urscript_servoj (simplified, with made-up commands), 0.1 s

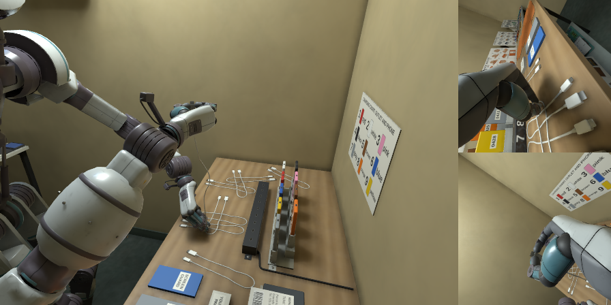R joints 36 39 -15 125 88 -41 64, 581 -50 505, -16 99 0, 99 16 -1, 2, tips 25 42 134, 27 73 135, 9 56 78. L joints 43 38 -61 106 52 -34 -58, 610 -14 30, 61 -15 -78, 14 99 -8, 0, tips 21 -47 153, 24 -69 155, 8 -54 86. Torso joints 542. Base. Camera 611 -797 718, 9 89 -44, 100 -10 2
right: servoj([0.6249, 0.6859, -0.2680, 2.1827, 1.5407, -0.7201, 1.1250])
right: rq_move(250)
right: set_thumb([0.025, 0.042, 0.134])
right: set_index([0.027, 0.073, 0.135])
right: set_middle([0.009, 0.056, 0.078])
left: servoj([0.7584, 0.6712, -1.0624, 1.8497, 0.9095, -0.5884, -1.0123])
left: rq_move(255)
left: set_thumb([0.021, -0.047, 0.153])
left: set_index([0.024, -0.069, 0.155])
left: set_middle([0.008, -0.054, 0.086])
set_torso([0.542])
set_base([0.000, 0.000, 0.0000])

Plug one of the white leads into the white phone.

right: servoj([0.6327, 0.6850, -0.2771, 2.2057, 1.4311, -0.6980, 1.2257])
right: rq_move(254)
right: set_thumb([0.025, 0.049, 0.131])
right: set_index([0.029, 0.065, 0.131])
left: servoj([0.7316, 0.6611, -1.0215, 1.8842, 0.8242, -0.6282, -0.9270])
left: set_thumb([0.022, -0.060, 0.149])
left: set_index([0.026, -0.056, 0.151])
left: set_middle([0.008, -0.054, 0.082])
set_base([0.000, 0.000, -0.0001])
